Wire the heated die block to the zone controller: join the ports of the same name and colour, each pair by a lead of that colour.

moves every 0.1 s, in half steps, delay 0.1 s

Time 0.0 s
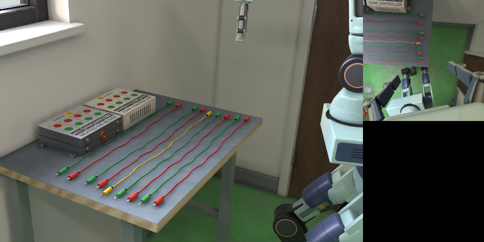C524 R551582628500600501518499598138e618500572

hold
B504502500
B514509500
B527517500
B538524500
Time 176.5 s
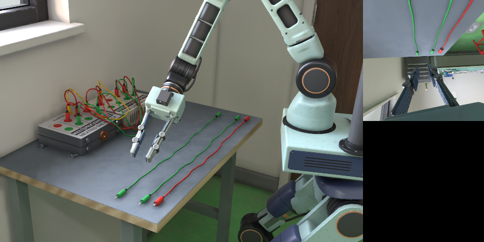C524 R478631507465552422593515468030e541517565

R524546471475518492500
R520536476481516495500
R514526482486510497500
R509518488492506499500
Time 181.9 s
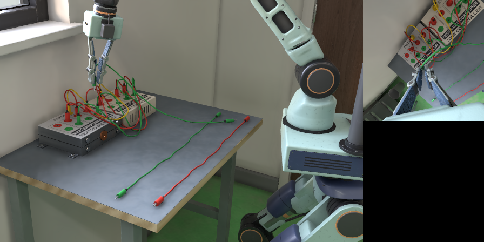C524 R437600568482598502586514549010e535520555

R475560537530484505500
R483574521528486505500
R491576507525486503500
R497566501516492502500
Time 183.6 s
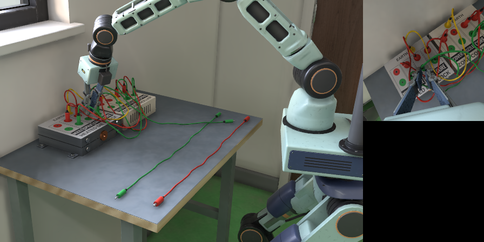C524 R430628577474592531576499565010e527528545

R500520500
R501524498
R501530498
R503532499
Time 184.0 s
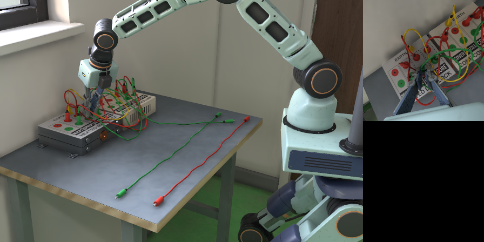C524 R430631577474591531576499565010e526529545

R503538497
R503532497
R503528497
R501514498
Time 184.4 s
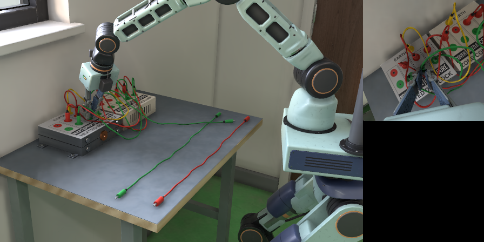C524 R430632577473591532576500565010e526529544

R500502500
R500498500
hold
hold
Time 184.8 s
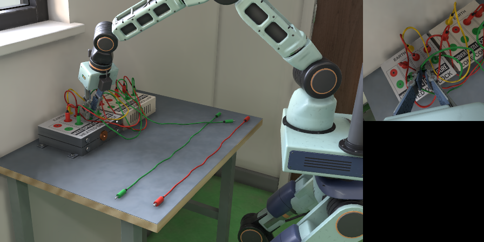C524 R430632577474592531576499565010e526529545

R501498498500500500510
R501498498500500500508
R500500500
hold
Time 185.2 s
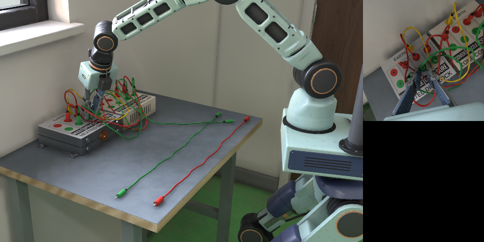C524 R430632577474592531576499565021e526529545

R500498500
R500494500
R499490502
R497490503
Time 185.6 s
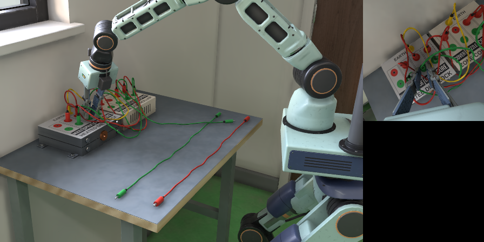C524 R430631577474592531576499565018e526529545

R497488501
R497490501
R499488502
R499490502
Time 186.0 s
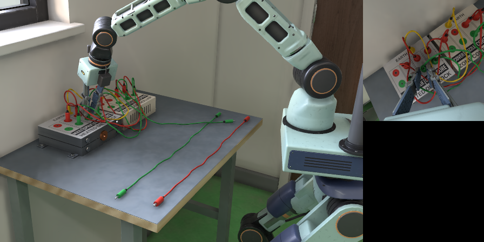C524 R430629577474592531576499565018e527528546

R499488502
R497490503
R497490503
R499490502
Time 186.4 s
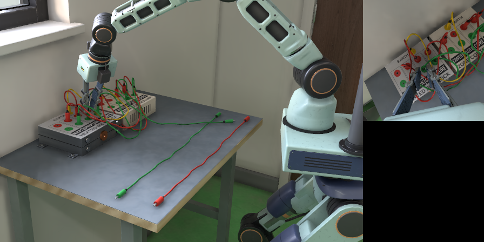C524 R429626578474592531576499565018e527528546

R499488502
R499488502
R497490501
R497488501
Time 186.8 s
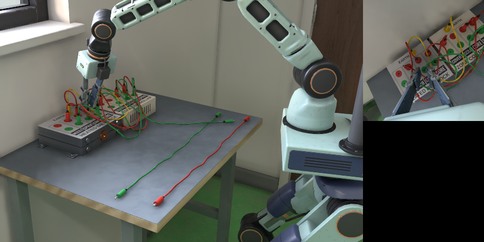C524 R429624578474592531576499565019e528527546

R497488501
R499488502
R499492502
hold
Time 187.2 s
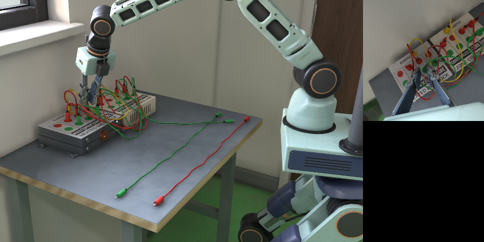C524 R429621579474592531576499565018e528527547

hold
hold
hold
R505490493
